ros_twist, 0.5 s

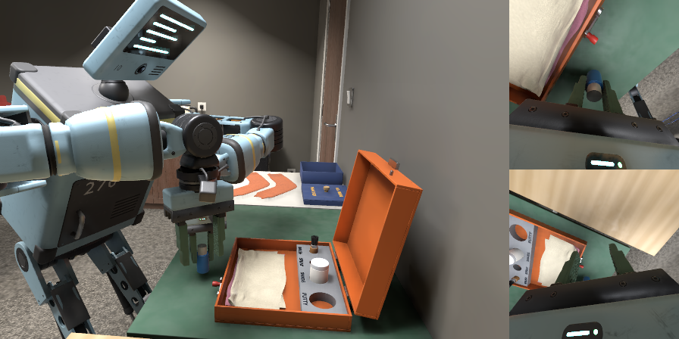R 526 -149 181, 6 -3 -100, -45 -89 0, 54. L 397 5 63, 1 0 -100, -65 -76 -1, 29. Base. Camera 877 -565 476, -49 83 -25, 86 51 2

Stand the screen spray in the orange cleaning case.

right_twist: {linear: {x: 0.000, y: 0.000, z: 0.000}, angular: {x: 0.00, y: 0.00, z: 0.00}}
right_gripper: {position: 0.054}
left_twist: {linear: {x: 0.145, y: 0.136, z: 0.083}, angular: {x: 0.00, y: 0.00, z: 0.65}}
left_gripper: {position: 0.025}
cmd_vel: {linear: {x: 0.000, y: 0.000}, angular: {z: 0.000}}
